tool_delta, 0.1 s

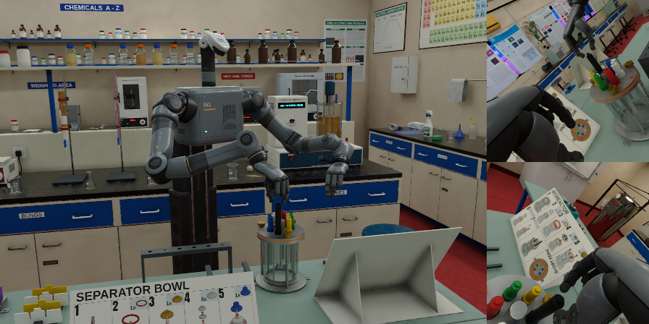R 107 409 1392, 2 100 -1, 78 -2 -63, 13, tips 17 26 123, 25 67 125, 6 44 73, -13 40 65. L 333 449 1590, -13 94 -32, 33 35 88, 19, tips 16 -22 123, 26 -71 125, 6 -44 74, -13 -41 66. Base. Camera 730, 0 20 98, 100 2 0

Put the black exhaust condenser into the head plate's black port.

R487490462497500494500t500500500i500500500m500500501r500500501 L500500500t500500500i500500500m500500499r500500500 B500500500
